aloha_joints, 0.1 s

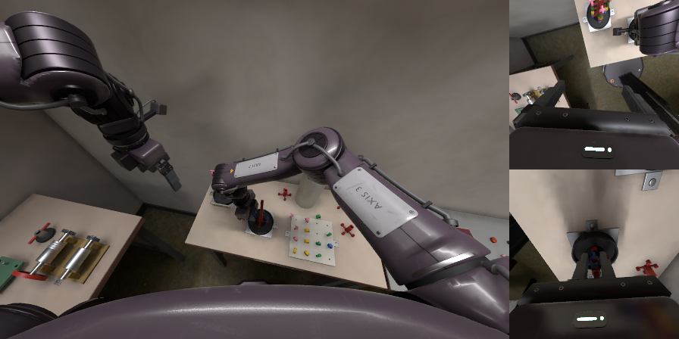R joints 84 -14 -129 65 -70 10 -86, 428 2 70, -5 -29 -96, 98 -22 1, 21. L joints 152 49 -136 125 -75 33 124, 394 242 404, 0 0 -100, -50 -87 0, 110. Torso joints 851. Base. Camera 132 1 756, 62 -1 -78, -2 -100 0
[2.656, 0.857, -2.368, 2.173, -1.310, 0.581, 2.164, 1.00, 1.465, -0.241, -2.257, 1.139, -1.216, 0.174, -1.496, 0.19, 0.851, 0.000, 0.000, 0.000]

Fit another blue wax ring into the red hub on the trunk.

[2.656, 0.856, -2.367, 2.173, -1.309, 0.582, 2.166, 1.00, 1.449, -0.247, -2.268, 1.120, -1.206, 0.170, -1.502, 0.19, 0.852, 0.000, 0.000, 0.000]
